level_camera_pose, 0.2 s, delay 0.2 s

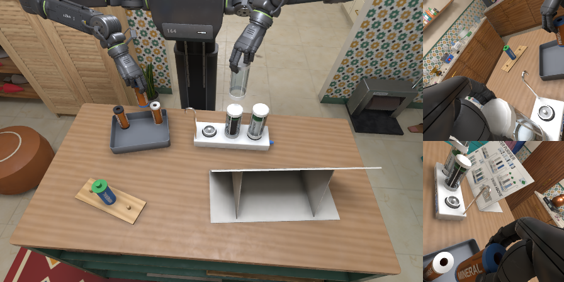R -241 562 644, 1 100 -1, 64 -1 -76, 31, tips 13 14 104, 20 57 106, 5 57 105, -8 35 47, -18 35 43. L 95 446 620, -1 100 0, 62 1 79, 49, tips 13 -7 105, 20 -68 105, 5 -69 105, -9 -36 47, -18 -35 42. Base. Camera 775, 1 80 59, 100 -2 0
R440640411501600499564499424031t500500500i500500500m500500500r500500500l500500500 L524612405499600500562501579049t500500500i500500500m500500500r500500500l500500500 B500500500

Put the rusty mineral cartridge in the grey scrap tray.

R431656413500600500565500424016t503532490i497482494m500486494r500499501 L524612405499600500562501579034t503467493i499516498m500516496
